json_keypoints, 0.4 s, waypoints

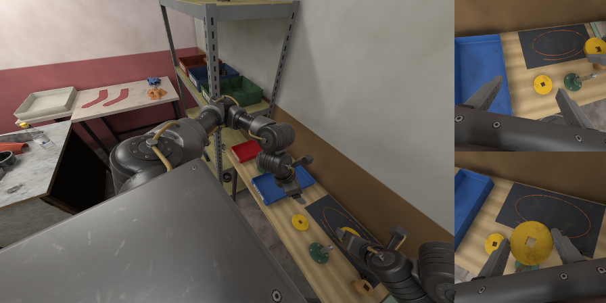R 514 -54 968, 55 26 -79, 42 -91 0, 68. L 480 158 1009, 51 -32 -80, -54 -84 0, 90. Base. Camera 95 66 1532, 38 57 -73, 83 -55 0
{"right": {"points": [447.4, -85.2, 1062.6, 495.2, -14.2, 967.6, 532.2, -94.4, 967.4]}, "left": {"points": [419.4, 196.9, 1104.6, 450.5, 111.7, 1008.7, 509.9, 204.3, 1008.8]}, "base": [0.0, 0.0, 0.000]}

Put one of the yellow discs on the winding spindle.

{"right": {"points": [391.8, -73.1, 1055.3, 438.2, -4.9, 959.7, 474.2, -74.5, 959.7]}, "left": {"points": [419.2, 196.9, 1104.7, 450.4, 111.7, 1008.8, 509.8, 204.3, 1008.9]}}
